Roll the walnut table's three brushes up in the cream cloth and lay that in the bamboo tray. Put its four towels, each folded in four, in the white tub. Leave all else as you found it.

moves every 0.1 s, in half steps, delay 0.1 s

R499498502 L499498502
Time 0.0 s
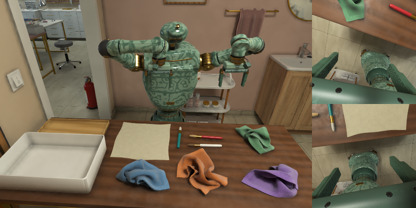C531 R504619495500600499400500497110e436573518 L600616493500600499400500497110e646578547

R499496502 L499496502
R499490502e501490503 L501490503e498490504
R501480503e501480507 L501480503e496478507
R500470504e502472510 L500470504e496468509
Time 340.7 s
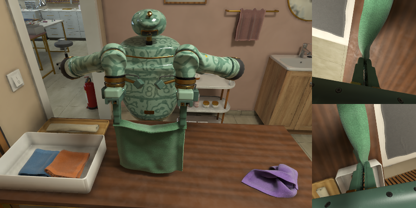C531 R467601395499598480495480402004e415573449 L523601391499598479506521598004e577572445

L500498500500498500500
hold
hold
hold
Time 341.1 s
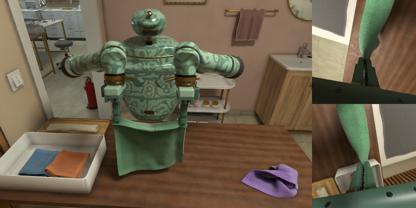C531 R466601395499598479495479402004e415573449 L523601391499598479505521598004e577572445

hold
hold
hold
hold
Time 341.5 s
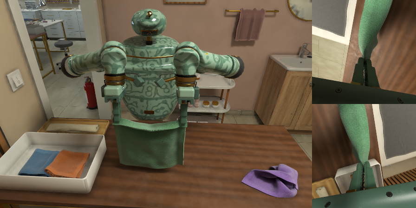C531 R466601395499598479495479402004e415573449 L523601391499598479505521598004e577572445

hold
R500500500 L500502500
R498514490 L499514488
R499528479 L497528479
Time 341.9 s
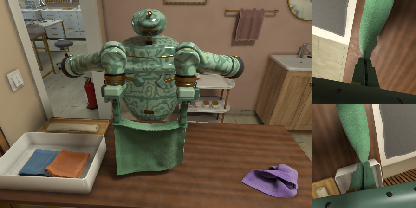C531 R466602394499598479494479402004e415573449 L523602390499598480505520598004e577573445

R498536472 L497536474
R498538477 L498538477
R500534500503498499500 L500534500502500501500
R503530526506498501500 L503530526504500500500
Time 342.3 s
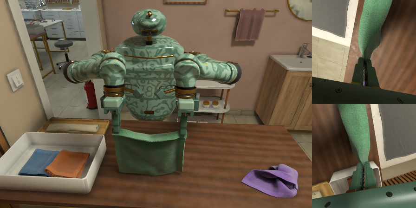C531 R466610390499598480495480402004e416579448 L522610386499598480505520598004e575578443

R503522548506500501500 L505524549507500499500
R504518560505500498500 L504518560507500499500
R503516566505500498500 L504516564506500501500
R504520569506500501500 L505518567506500501500
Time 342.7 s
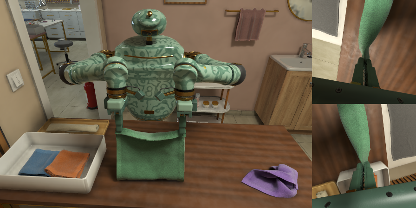C531 R467615401499599484495484401004e409580449 L523615398499599484505516599004e582579446

R505522572506500501500 L507524572507500499500e535506515
R506526574507500499500e471510508 L507528577e531510513
R506532579 L503532580507498499500e531514513
R505540580507498499500 L505538580
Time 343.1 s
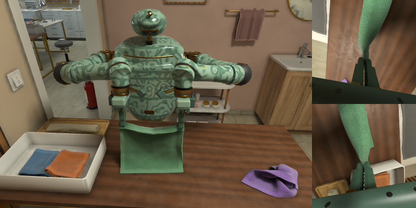C531 R468621417499599487494487401004e403582451 L524622413499599487505513599004e590582449

R507546577 L507544577507500499500
R506552574506500501500 L506554574
R504558569506500501500 L505560567507500499500
R505562563507500499500 L505562563507500499500
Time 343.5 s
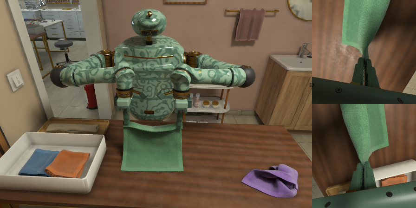C531 R468633432499600490495490401004e398586452 L525633429500600491505509599004e595586451

R504562555507500499500e495546502 L503562557506500501500
R503556548 L503556548504500500500
R503534530504500500500 L502534528
R501512512
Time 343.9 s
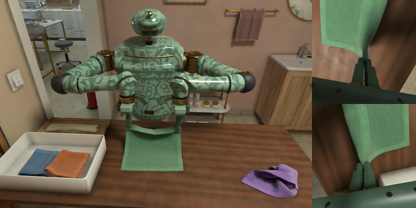C531 R469644442499600494495494400004e397594453 L525644438500600494505506600004e597593453

L501500503502500501500
hold
hold
L500500500
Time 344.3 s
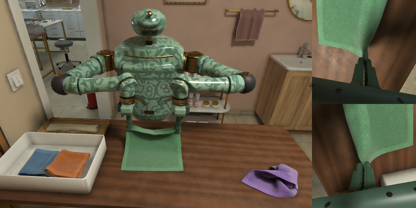C531 R469644442499600495494495400004e397594453 L525644438499600494506506600004e597593453

hold
R500506496496498500500 L499506497496500500500
R499520488487498500500 L498520490487500500500
R498526472479500501500 L499526475478500500500
R496520449472500502500 L498520454474500503500
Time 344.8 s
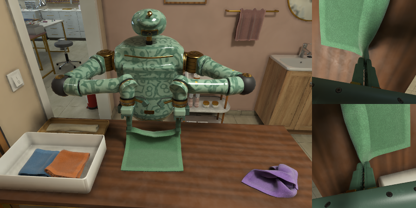C531 R469648438499599486495486401004e397597453 L525648436499599486506514599004e597596453

R496518431470500503500 L498516437471498504500
R495524424470500503500 L497522429470498503500
R495534420470500501500 L495532428470500501500
R494542417470500501500 L496542427470500501500
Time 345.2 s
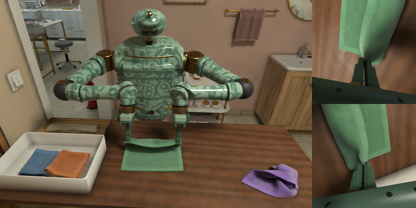C531 R468653423498594466495466406004e398605454 L525653421498594466505534594004e597603454

R496548418472500502500 L496550427472500502500
R496554422475500501500 L497554429476502504500
R497544443481500502500 L497542447481502502500
R497520474 L499520475
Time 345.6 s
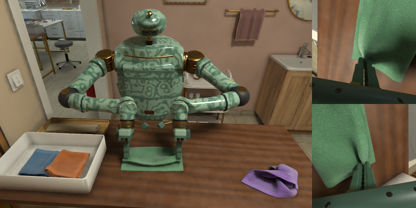C531 R468664407497587452495451413004e400615455 L524664407497587452505549587004e595612455

hold
R499498502
hold
hold
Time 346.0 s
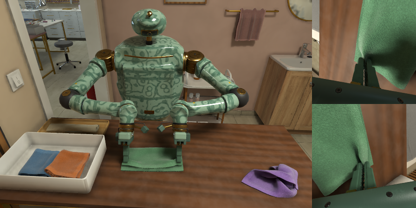C531 R467664406497587450496450413004e400615456 L524664406497587450505550587004e595613455

R500498500498500499514 L500498500500500500514
R499496497498500499528 L499496497499500502528
R500492496 L500490496
R500486496502500501508 L500484496502500501508
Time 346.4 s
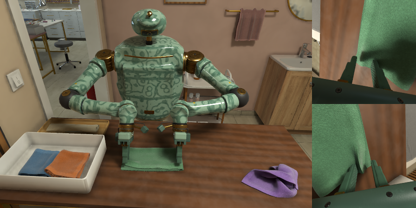C531 R467663405497586450495450414032e400615456 L524663406497587450505550586032e595613455

R501468498509500500500 L499466497510500498500
R501450498517502497500 L501452498519498498503
R505454503521508495500 L509454500522494500500
R509468509521516493504 L519462503521488503503
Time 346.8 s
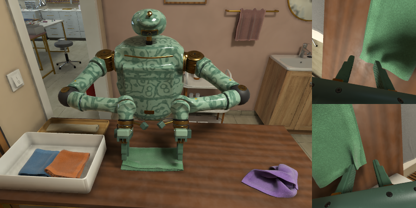C531 R468655405498591459492459409039e401609453 L525655405498592460503540592043e594606453

R511476510521522493500 L525466503521486503500
R511476510520524492500 L525468503521486503504
R510476512520522492500 L523468503521484503500
R513476511518522491500 L526468502519482503503
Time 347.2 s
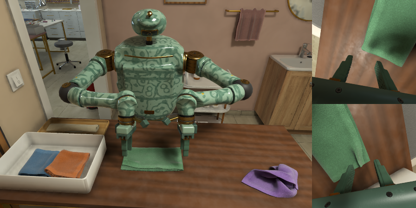C531 R470650407498597474475474407043e405603451 L530648406498597474492526596050e596600453

R516482508512526493500 L532476498514476503500
R521490506507532495503 L542486496507468504504
R524492505506534496500 L547490494503464504500
R524494505504534496500 L547488494503464504503
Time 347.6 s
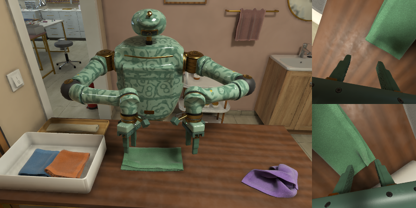C531 R474648409497598482454482413046e410598448 L539645405500598481470519594057e600596455

R522494504504534496500 L546488494503464504500
R521494506504534496500 L546488494503464504504
R522492504504532496500e526490493 L546488494504464502500
R522494504504532496500e526492493 L546488494504464502504
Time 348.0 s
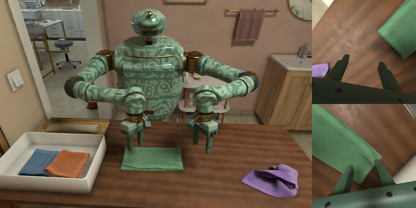C531 R479646410496599486433487427046e415595447 L549642404503599483446515583064e604593458

R524494505504534496500e525488495 L545490495503464504500
R524492505504534497500e525486495 L545488495503464504503
R524492505504532497500 L546488496503464504500
R522494504506532496500 L546488494503464504504
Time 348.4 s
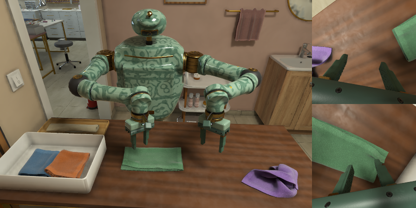C531 R484645411496599490417491445046e420593446 L558640402504599487425512565071e607591461

R522492504504534496500 L546488494503464504500
R524492505504534496503 L546488494504464502503
R524494505504532496500 L545488495504464502500
R524494505504532496500 L543488494503464504504
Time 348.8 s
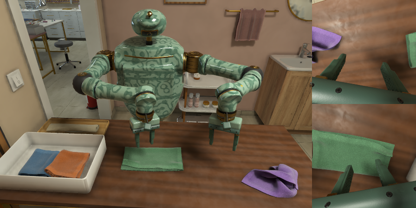C531 R489644411497600495406495468049e425590445 L568638401505599490410508543078e610589464

R522494504504534496500 L546490494503464504500
R524492505504534496500 L546488494501464503503
R524492505504534496500 L545488495503464504500
R522494504504530497500 L545488495504462502504
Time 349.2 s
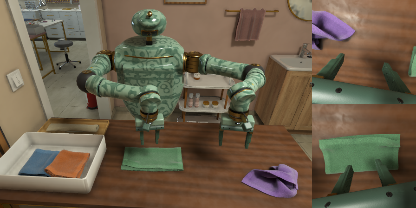C531 R494643412499600498400499493049e430587445 L578635400504600493402505517085e612588466

R514496503503518499500 L545488495504462502500
L544488493503464504504
L543488494503464504500
L543488494503464504503
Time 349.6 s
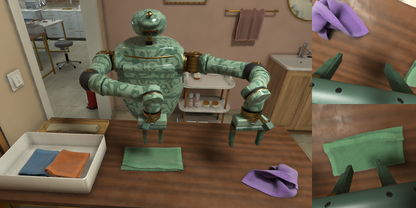C531 R496642413499600500400499501049e432586445 L588633398503600497401502490093e613586468

L543488494503464504500
L546488494502464501504
L546488494502464501500
L540488495503468504500
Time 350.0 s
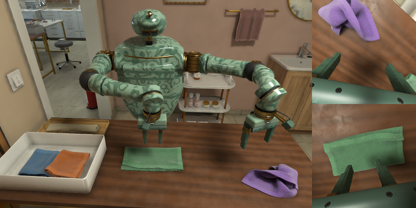C531 R496642413500600500400500501049e432586445 L597631397501600499407501463100e613585468

L523492498501480503500
L509498500500492500500
hold
hold
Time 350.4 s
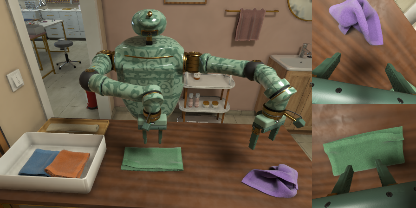C531 R496642413500600500400500500049e432586445 L601630397500600500411500454100e613584468

R500530504
R498562508
R498576508
R498574508
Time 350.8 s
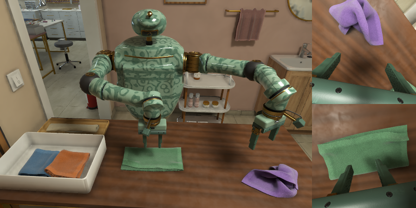C531 R496653413499600500400499500049e431593445 L601630397500600500411500455100e613584468

R501566507 L499498502
R500556504
R500542500
R500530500
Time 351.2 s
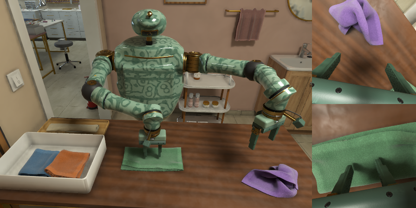C531 R496666414499600500400499500049e432600446 L601630397500600500411500455100e613584468

R499514502
hold
R499500502
hold
R499500502500502500493
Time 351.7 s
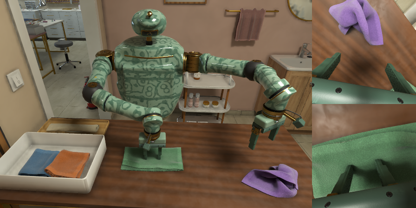C531 R496667414500600500400500500049e432602446 L601630397500600500411500455100e613584468

hold
R500500500
R500500500500500500497
hold
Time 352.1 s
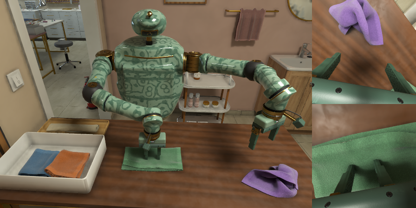C531 R496667414500600500400500501040e432601446 L601630397500600500411500455100e613584468

hold
R500500500500500500493
hold
hold
